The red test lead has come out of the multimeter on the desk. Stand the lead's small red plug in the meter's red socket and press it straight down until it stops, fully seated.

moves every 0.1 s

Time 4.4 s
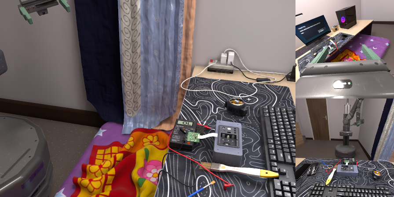C531 R422559470554524420416516448110e376456508

R500500499
R503501496503502499500
R508503491506505496500
R515505485509508494500
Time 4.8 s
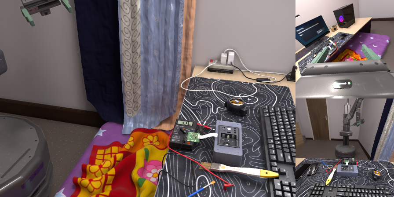C531 R424560468551527418414522454110e377456507

R520507481512509493500
R525509477513510493500
R529510474513510493500
R532512471513510492500
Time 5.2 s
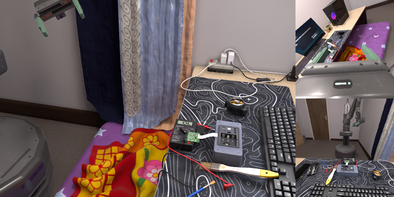C531 R434563459543536417412536470110e386455496

R533513471514510492493
R533514471514510492500
R533514471513510491487
R533515472513510491500
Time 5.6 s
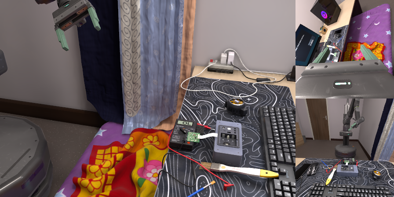C531 R449569446535548420414551493102e395458484

R533516473513510491489
R533516473513509491500
R533516473513509491493
R533516473513510491500
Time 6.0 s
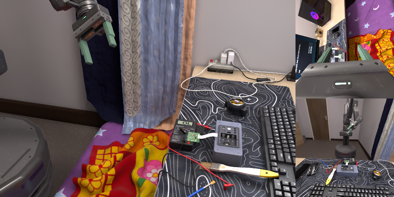C531 R466577433530560426424562520084e404462474

R533516473513510491493
R533517473513509491500
R533517474513509490494
R532517474513509490500
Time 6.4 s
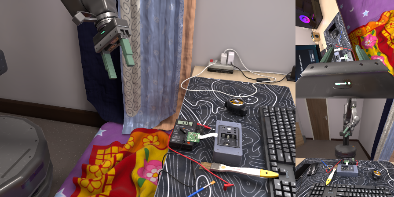C531 R481585421529570435438565543071e412469464

R533517474513509490493
R533518474513509490500
R533518475512509490493
R533518475512509490500
